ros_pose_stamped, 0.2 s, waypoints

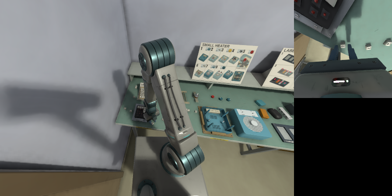R 315 110 29, -17 -11 -98, 54 -84 1, 30. Base. Camera -2 151 767, 60 1 -80, 1 -100 0
pose: {position: {x: 0.3149, y: 0.1095, z: 0.0290}, orientation: {x: 0.954, y: 0.282, z: -0.096, w: 0.031}}
gripper: {position: 0.0301}
base: {forward: 0.0000, left: 0.0000, turn_left: 0.000}

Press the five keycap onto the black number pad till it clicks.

pose: {position: {x: 0.3129, y: 0.1080, z: 0.0167}, orientation: {x: 0.953, y: 0.285, z: -0.098, w: 0.031}}
base: {forward: 0.0001, left: 0.0000, turn_left: 0.000}
